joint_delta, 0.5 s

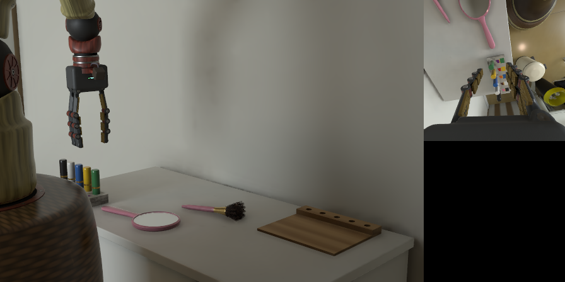R joints -42 17 32 86 -1 44 -38, 468 396 182, 1 0 -100, -99 15 -1, 60. Torso joints 248. Base. Camera -308 -874 477, 67 71 -21, 73 -69 -1

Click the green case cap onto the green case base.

R500481497513502512498530 B500500500
